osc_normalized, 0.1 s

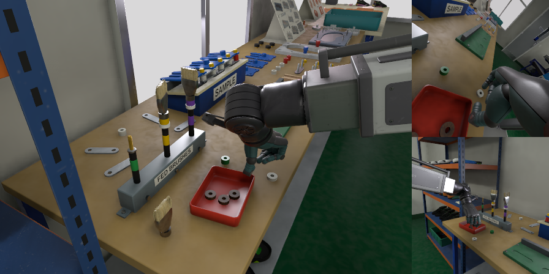R 546 -3 55, 0 -1 -100, -12 -99 1, 17, tips 17 23 104, 17 73 105, 7 36 86, -9 31 78, -18 32 70. Camera 382 533 480, 42 -74 -53, -87 -49 0

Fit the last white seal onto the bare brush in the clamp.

[-0.045, -0.057, -0.031, -0.001, 0.008, -0.022, 0.63, 0.000, 0.000, 0.000, 0.000, 0.000, 0.000, 0.000, 0.000, 0.000, 0.000, 0.000, 0.000, 0.000, 0.000, 0.000]
